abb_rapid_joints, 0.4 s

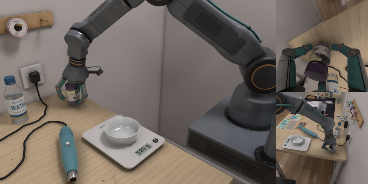R joints -31 49 80 -18 44 -99, 628 315 36, 25 6 -97, -54 84 -9, 60, tips 0 -38 146, 32 19 146, -34 20 146. Torso joints 403. Camera -124 766 500, 59 -66 -47, -74 -67 1
MoveAbsJ [-30.6,49.0,79.7,-18.2,43.5,-99.4], vmax, fine, tool0;
g_MoveTo 60.3;
Set_thumb [0.0,-37.8,146.5];
Set_index [32.0,19.0,146.5];
Set_middle [-34.0,20.2,146.5];
Set_torso [402.7];

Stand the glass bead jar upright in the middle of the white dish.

MoveAbsJ [-29.1,57.9,58.6,-21.0,74.1,-115.2], vmax, fine, tool0;
g_MoveTo 61.1;
Set_thumb [0.0,-38.7,146.0];
Set_index [33.7,19.7,146.2];
Set_middle [-33.4,19.7,146.8];
